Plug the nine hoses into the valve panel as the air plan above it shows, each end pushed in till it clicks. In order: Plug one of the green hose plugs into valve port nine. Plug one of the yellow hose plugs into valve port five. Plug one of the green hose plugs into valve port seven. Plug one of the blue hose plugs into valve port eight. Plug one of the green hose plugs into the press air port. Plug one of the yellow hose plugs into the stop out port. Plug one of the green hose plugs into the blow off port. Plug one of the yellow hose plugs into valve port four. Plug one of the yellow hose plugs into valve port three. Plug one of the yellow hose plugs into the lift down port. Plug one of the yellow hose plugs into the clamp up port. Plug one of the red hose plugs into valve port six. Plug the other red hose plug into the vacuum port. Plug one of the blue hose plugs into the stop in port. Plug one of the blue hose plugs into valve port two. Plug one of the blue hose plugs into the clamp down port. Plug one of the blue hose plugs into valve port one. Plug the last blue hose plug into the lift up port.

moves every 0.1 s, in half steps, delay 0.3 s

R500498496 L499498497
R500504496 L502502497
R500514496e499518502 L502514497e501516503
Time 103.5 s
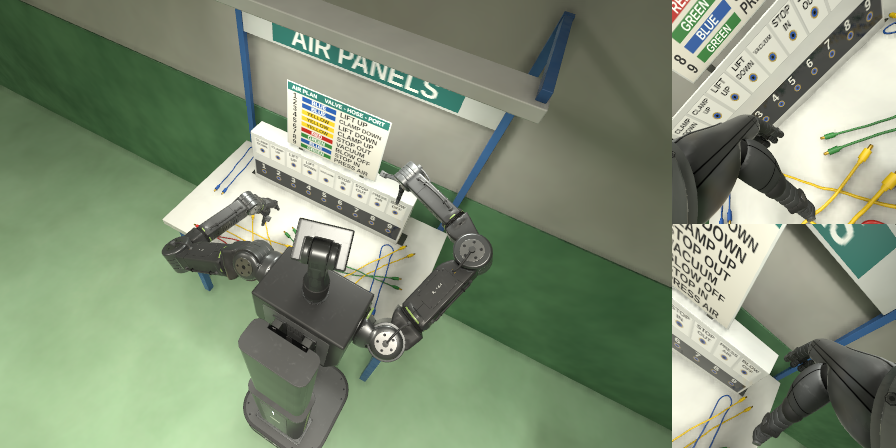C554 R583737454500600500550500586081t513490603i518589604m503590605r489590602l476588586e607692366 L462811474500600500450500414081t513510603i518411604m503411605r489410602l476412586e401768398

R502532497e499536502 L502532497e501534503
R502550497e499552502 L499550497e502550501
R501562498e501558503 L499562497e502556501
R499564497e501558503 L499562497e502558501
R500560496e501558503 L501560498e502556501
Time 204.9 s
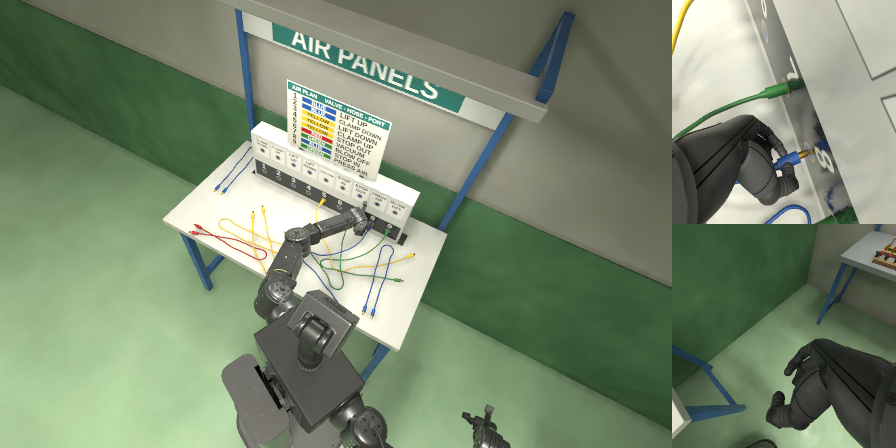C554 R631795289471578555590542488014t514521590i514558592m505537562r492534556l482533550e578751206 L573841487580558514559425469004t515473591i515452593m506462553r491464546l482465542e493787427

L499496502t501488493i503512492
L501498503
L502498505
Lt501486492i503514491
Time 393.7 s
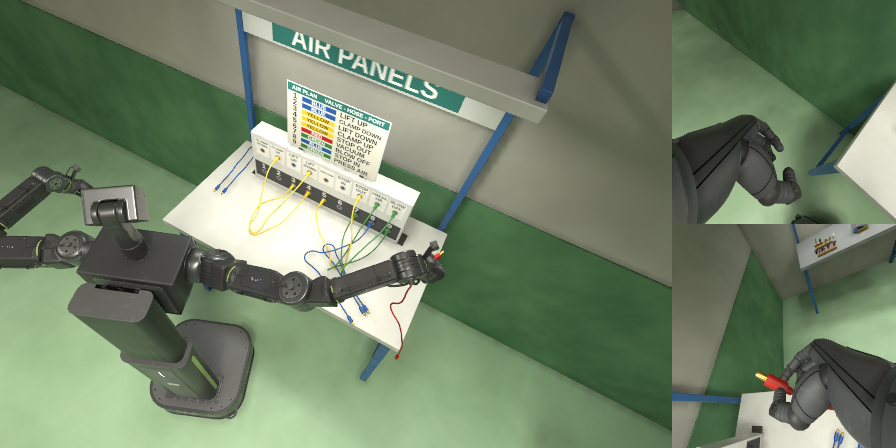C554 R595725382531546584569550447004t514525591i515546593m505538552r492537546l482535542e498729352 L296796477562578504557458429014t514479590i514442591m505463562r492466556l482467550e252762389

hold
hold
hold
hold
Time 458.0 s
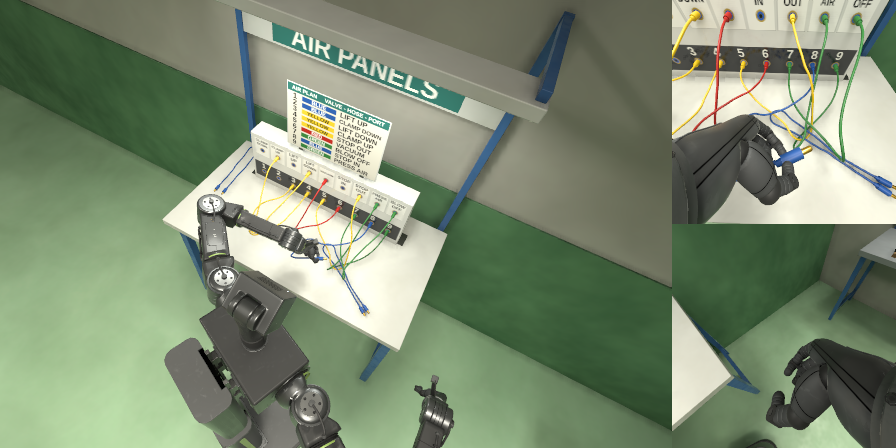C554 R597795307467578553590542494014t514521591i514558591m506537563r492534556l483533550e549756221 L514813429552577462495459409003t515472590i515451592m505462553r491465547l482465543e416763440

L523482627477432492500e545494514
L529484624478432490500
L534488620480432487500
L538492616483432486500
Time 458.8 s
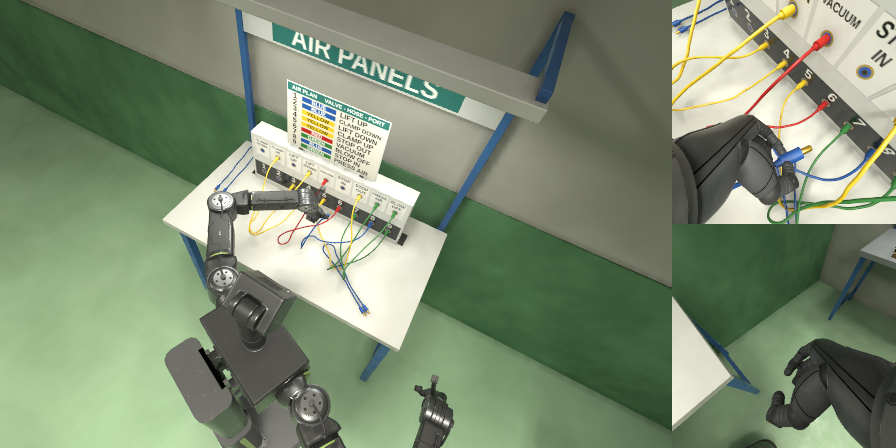C554 R597795307467578553590542494014t514521591i514558591m506537563r492534556l483533550e549756221 L520806472575565490549435443003t515472590i515451592m505462553r491465547l482465543e427761443

L536506571498482495500
L532506562
L525506546
L518504533
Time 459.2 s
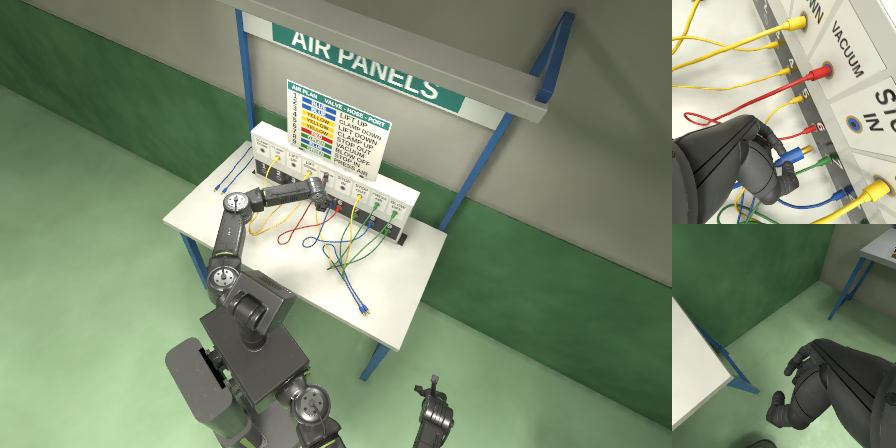C554 R597795307467578553590542493014t514521591i514558591m506537563r492534556l483533550e549756221 L528806491580559511559426467003t515472590i515451592m505462553r491465547l482465543e440763444

hold
L503500506
hold
hold
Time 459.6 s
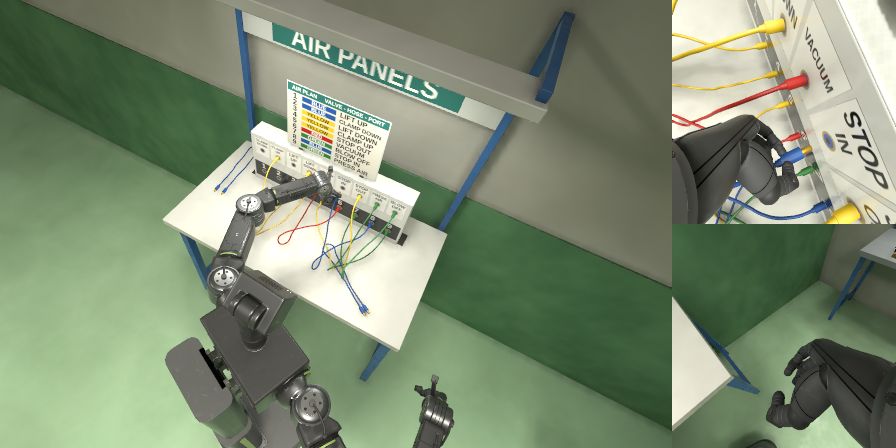C554 R597795307467578553590542493014t514521591i514558591m506537563r492534556l483533550e549756221 L533807501580558514559425470003t515472590i515451592m505462553r491465547l482465543e450764443

hold
L499498502
L502496505
L504494509
L506494510
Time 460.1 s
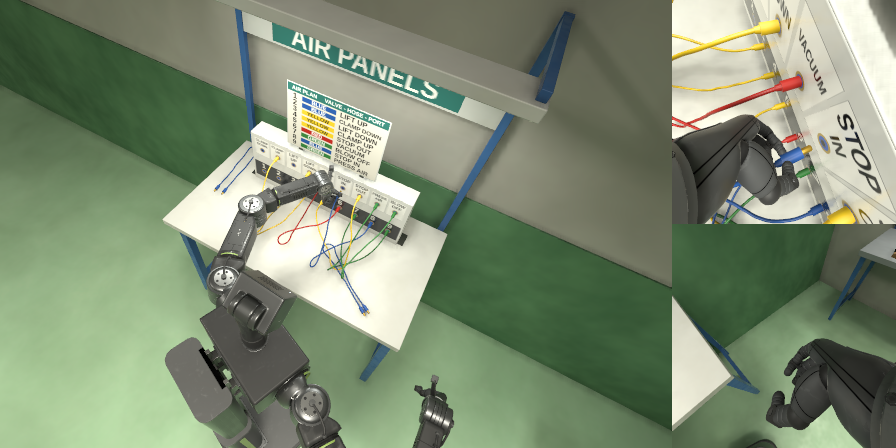C554 R597795307467578553590542494014t514521591i514558591m506537563r492534556l483533550e549756221 L534807502580558514559426469003t515472590i515451592m505462553r491465547l482465543e452764443

L504494509
L503496511
L503498511
L505498512
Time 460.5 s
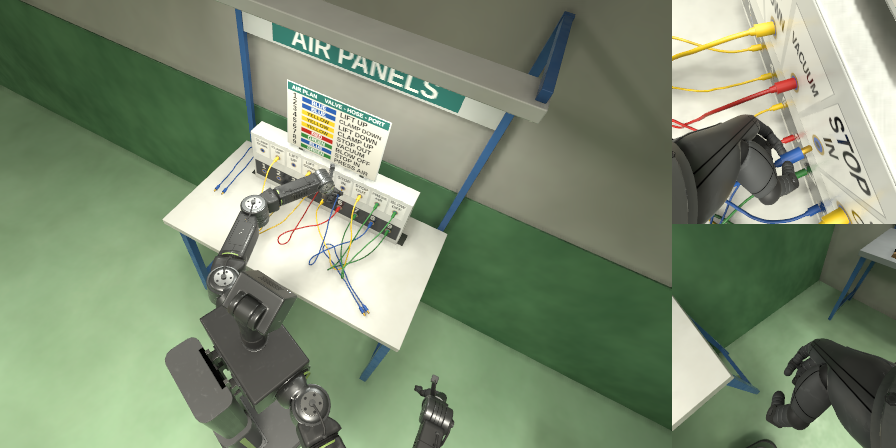C554 R597795307467578553590542494014t514521591i514558591m506537563r492534556l483533550e549756221 L535806503580558514559426469003t515472590i515451592m505462553r491465547l482465543e454764443

L504498509
L503498506
hold
hold
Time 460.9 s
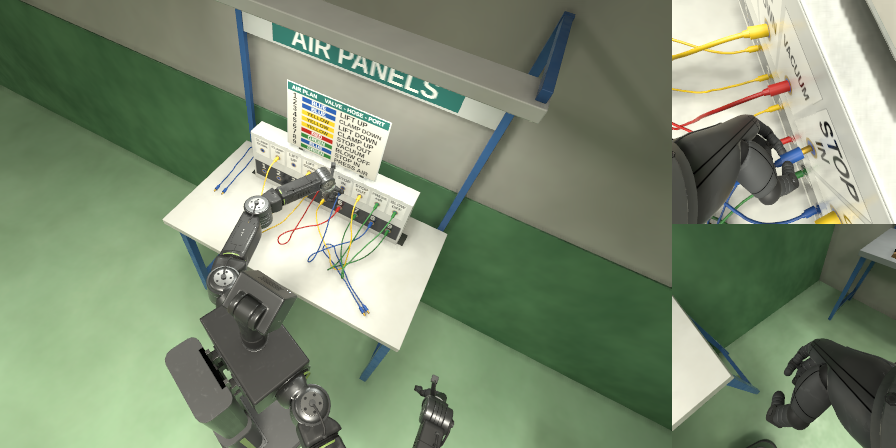C554 R597795307467578553590542494014t514521591i514558591m506537563r492534556l483533550e549756221 L536806506580558514559426469003t515472590i515451592m505462553r491465547l482465543e457764442

L497500501
hold
hold
L498498499
hold
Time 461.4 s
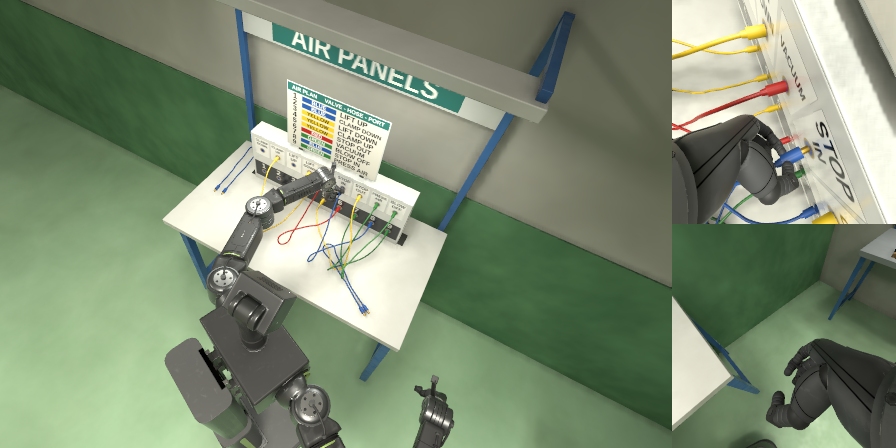C554 R597795307467578553590542494014t514521591i514558591m506537563r492534556l483533550e549756221 L536806506580558514559426469003t515472590i515451592m505462553r491465547l482465543e458764442

hold
L497498501
L496496503
L494494506
L495494509
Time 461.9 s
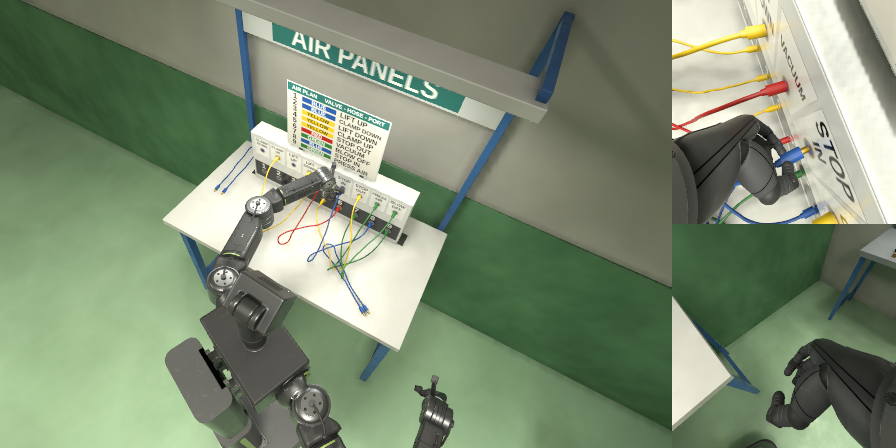C554 R597795307467578553590542494014t514521591i514558591m506537563r492534556l483533550e549756221 L536806506580558514559426469003t515472590i515451592m505462553r491465547l482465543e458764442

L497494510
L499496511
L501496510
L501498507
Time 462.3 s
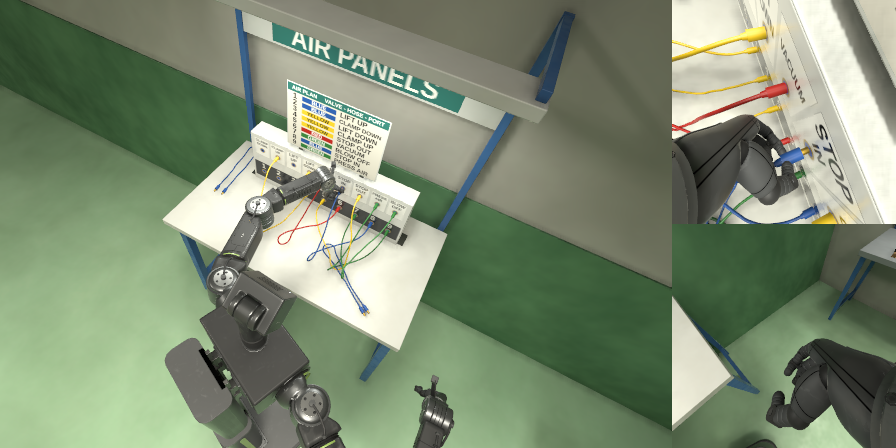C554 R597795307467578553590542494014t514521591i514558591m506537563r492534556l483533550e549756221 L536806506580558514559426469003t515472590i515451592m505462553r491465547l482465543e458764442

Lt503480487i505522483r500499500
hold
hold
hold
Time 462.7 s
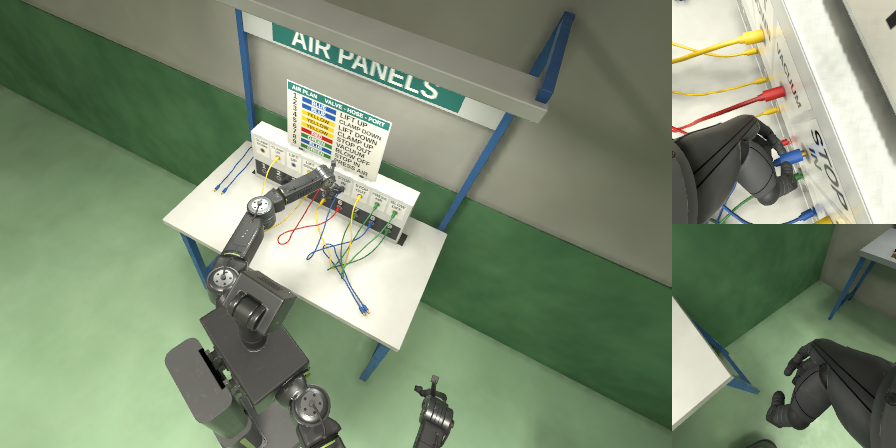C554 R597795307467578553590542494014t514521591i514558591m506537563r492534556l483533550e549756221 L535805508580558514559426469003t514472590i515450592m505462553r491465547l482465543e460763442

hold
L503500499t502488494i503514492
L505500496t500499500i500502500
L503502490t500501500i500499500
L499502486t500502500i500498500
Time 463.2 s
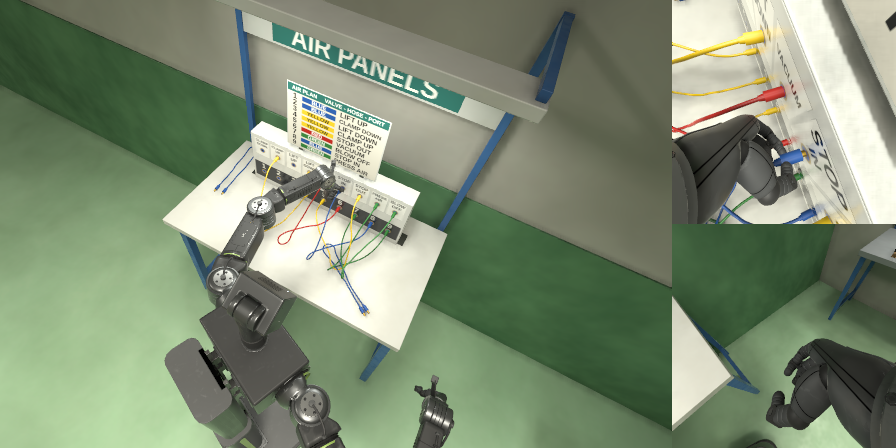C554 R597795307467578553590542494014t514521591i514558591m506537563r492534556l483533550e549756221 L535805508580558514559426469003t514472590i515450592m505462553r491464547l482465543e460763442

L495502484t500502499i500498499
L492500482t500503500i500498500
Lt500503500i500497500
Lt500502500
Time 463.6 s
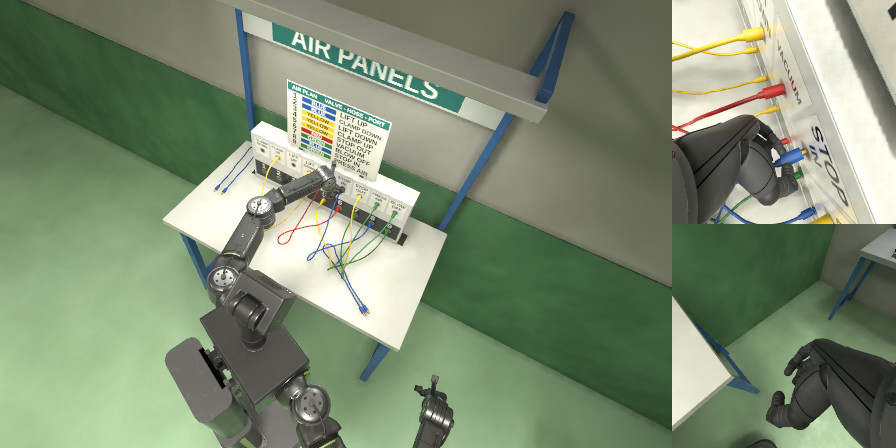C554 R597795307467578553590542494014t514521591i514558591m506537563r492534556l483533550e549756221 L536806507580558515559426469006t514474591i515449593m505462553r491464547l482465543e459764442

L497500498t501500500m500501504r500500501l500500501
Lt501497500i500504499m500501510r500502508l500502507
Lt500495500i500506499
Li500506499m500500505
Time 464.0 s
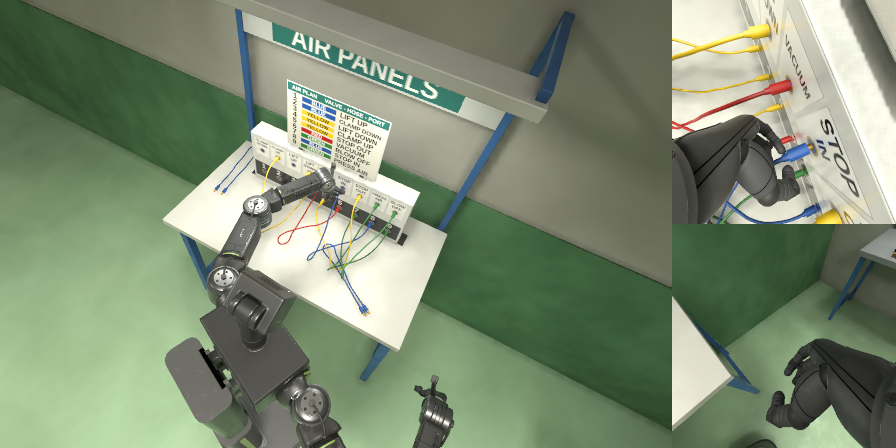C554 R597795307467578553590542494014t514521591i514558591m506537563r492534556l483533550e549756221 L535806505580558515559426469010t514477590i515445592m505462553r491464547l482465543e456764442

Lt500497500i501505500
Li500501500l501500500
Lt500499500i500499500
Lt501499499i501504498
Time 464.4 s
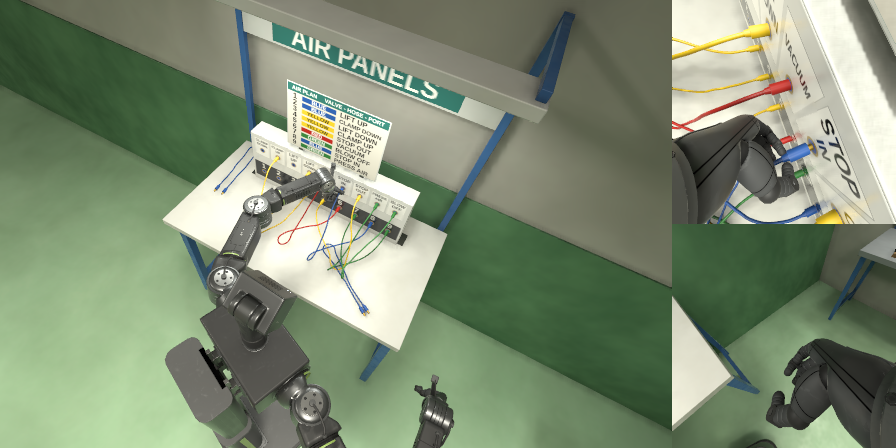C554 R597795307467578553590542494014t514521591i514558591m506537563r492534556l483533550e549756221 L535806505580558514559426469003t514473590i515450592m505464562r491466555l482467550e456764442

Lt501494496i502509495m500500498r500500498l500500498
Lt501493496i502510495m500500497
L501498503t501492496r500500498l501500498
L503498506i501509495m500500497r500500498l501499498
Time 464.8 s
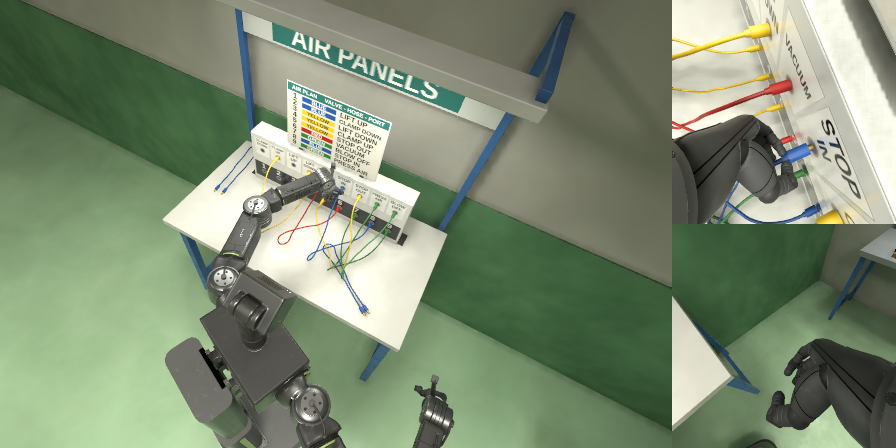C554 R597795307467578553590542494014t514521591i514558591m506537563r492534556l483533550e549756221 L535806505580558514559426469002t514471590i515451592m505464562r491466555l482467550e456764442

L505498512t501492496i501510495r500500498
L507498516t502490495i502511494m500500497r500500498l500500498
L508498518t502488494i502512493r500500498l500500498
L509498521t503487493i503514492m500500497r500500498
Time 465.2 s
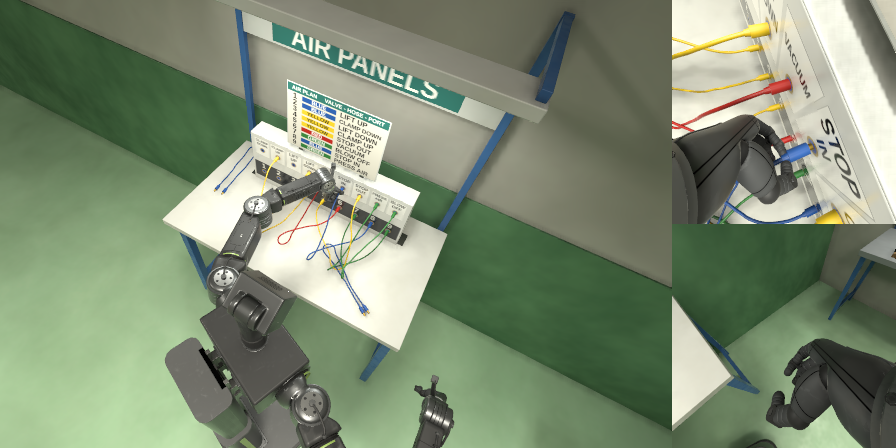C554 R597795307467578553590542494014t514521591i514558591m506537563r492534556l483533550e549756221 L536806505580558514559426469000t514471590i516454591m506463559r491466552l483467547e457764442

Lt503485492i503515490r500499498l500500498
Lt503484491i504517489m500500498r500499498l500499498
Lm500500498
Lr500499498
